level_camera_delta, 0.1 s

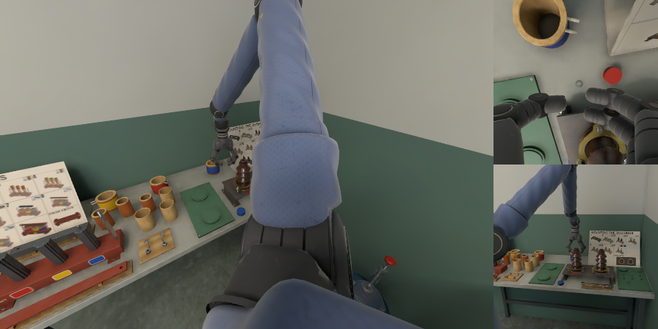R -131 529 839, 0 100 0, 95 0 31, 24, tips 0 -24 159, 15 23 160, -15 23 160. Base. Head -68 32. Camera 642, 0 53 85, 100 0 0

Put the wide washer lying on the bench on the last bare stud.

R501510499500495500500t500500500i500500500m500500499 B500500500 E501500
